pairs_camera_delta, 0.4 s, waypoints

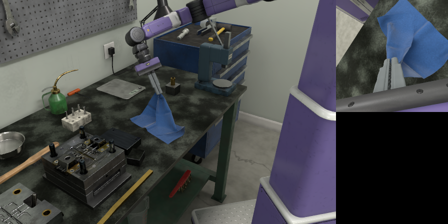R -42 -92 1361, 40 91 13, -90 41 -14, 2. Camera 734, 1 -86 -51

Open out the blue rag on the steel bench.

position x=-8 y=+43 z=+73 rotation rx=-1.8 ry=+1.8 rz=-0.6 grip=-2
